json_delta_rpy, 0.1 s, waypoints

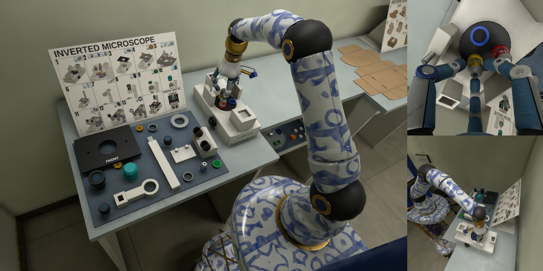R 606 -51 110, 0 0 -100, -16 99 0, 32, tips 0 -24 146, 20 12 146, -21 12 147. Base. Camera 14 436 754, 50 -37 -78, -44 -89 14

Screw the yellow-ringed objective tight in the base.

{"arm": {"position": {"x": 0.4, "y": 0.2, "z": -2.6}, "rotation": {"roll": 0.0, "pitch": 0.0, "yaw": 34.2}, "grip": 0.22, "thumb": {"thumb_x": 0.0, "thumb_y": 1.7, "thumb_z": -0.4}, "index": {"index_x": -0.1, "index_y": -0.2, "index_z": 0.0}, "middle": {"middle_x": -0.3, "middle_y": 0.1, "middle_z": 0.1}}, "base": {"forward": 0.6, "left": 0.7, "turn_left": 0.0}}
